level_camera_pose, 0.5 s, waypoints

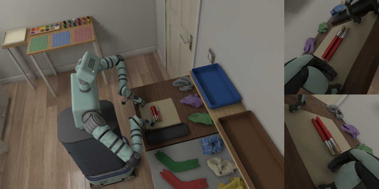R -85 1489 933, 3 100 2, 84 -3 55, 38, tips 13 13 105, 17 64 105, 4 64 105. L -149 1489 1128, 9 100 -1, -99 9 12, 17, tips 13 -26 104, 18 -56 106, 4 -56 106. Base. Camera 2262, -7 76 64, 100 9 0
R479872483503600502584497555038t500500500i500500500m500500500 L463872532509600499401509512017t500500500i500500500m500500500 B500500500

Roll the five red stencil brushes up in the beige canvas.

R479872483503600502584497555029t500504500i500498500m500498501 L463873532509600499401509512020t500505501i500502500m500501500
